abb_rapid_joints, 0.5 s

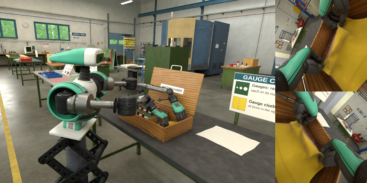R joints 98 0 -101 82 -132 89 -80, 542 93 57, 10 -9 -99, 96 -25 12, 0, tips 17 46 122, 22 58 126, 4 54 125, -12 49 122, -27 52 109. L joints 93 44 -91 64 116 -52 -67, 664 217 58, 24 5 -97, -31 95 -3, 0, tips 16 -46 122, 17 -58 126, 3 -53 125, -13 -48 121, -27 -50 110. Torso joints 228. Base. Camera 467 -982 573, -9 96 -25, 99 10 3
T_ROB_R: MoveAbsJ [98.2,0.2,-100.8,82.4,-131.7,89.5,-80.0], vmax, fine, tool0;
T_ROB_R: g_MoveTo 0.0;
T_ROB_R: Set_thumb [16.7,45.7,121.7];
T_ROB_R: Set_index [21.6,58.0,125.8];
T_ROB_R: Set_middle [4.4,53.5,124.8];
T_ROB_R: Set_ring [-12.4,49.2,121.6];
T_ROB_R: Set_little [-27.2,51.5,108.9];
T_ROB_L: MoveAbsJ [93.0,43.6,-91.1,64.4,116.1,-51.5,-66.5], vmax, fine, tool0;
T_ROB_L: g_MoveTo 0.0;
T_ROB_L: Set_thumb [16.0,-46.0,122.0];
T_ROB_L: Set_index [17.5,-58.2,126.5];
T_ROB_L: Set_middle [3.5,-53.3,125.1];
T_ROB_L: Set_ring [-12.9,-48.1,121.3];
T_ROB_L: Set_little [-27.3,-49.6,109.5];
Set_torso [227.6];
Set_base [0.0,0.0,0.0];

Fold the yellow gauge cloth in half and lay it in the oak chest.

T_ROB_R: MoveAbsJ [98.9,-0.1,-99.8,82.7,-130.6,90.4,-80.1], vmax, fine, tool0;
T_ROB_R: Set_thumb [18.4,64.0,112.4];
T_ROB_R: Set_index [20.2,41.2,119.0];
T_ROB_R: Set_middle [4.3,47.4,121.6];
T_ROB_R: Set_ring [-12.4,49.2,121.7];
T_ROB_R: Set_little [-27.1,51.5,108.9];
T_ROB_L: MoveAbsJ [94.9,44.6,-92.8,65.6,117.0,-52.2,-66.0], vmax, fine, tool0;
T_ROB_L: Set_thumb [19.0,-66.1,112.0];
T_ROB_L: Set_index [20.0,-38.9,118.8];
T_ROB_L: Set_middle [4.2,-46.4,121.3];
T_ROB_L: Set_ring [-12.8,-48.4,121.3];
T_ROB_L: Set_little [-27.1,-50.0,109.5];
Set_base [-0.1,0.0,0.0];
